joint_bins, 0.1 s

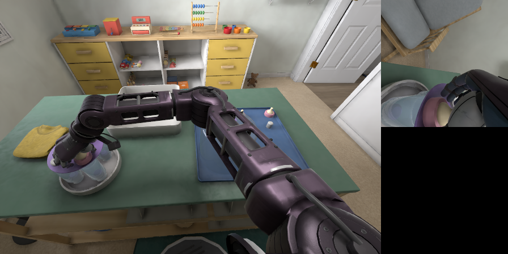R joints 83 11 -85 91 83 -50 -36, 482 172 147, 40 13 -91, -31 95 1, 51, tips 13 7 104, 18 71 105, 3 71 106, -11 71 102, -23 73 92. Torso joints 589. Base. Head -24 47. Camera 124 -33 546, 62 -27 -73, -40 -92 0

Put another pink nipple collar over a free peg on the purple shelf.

132 128 131 129 132 124 129 162 128 128 128 128 128 128 128 128 128 128 128 128 128 128 128 128 128 128 128 128 128
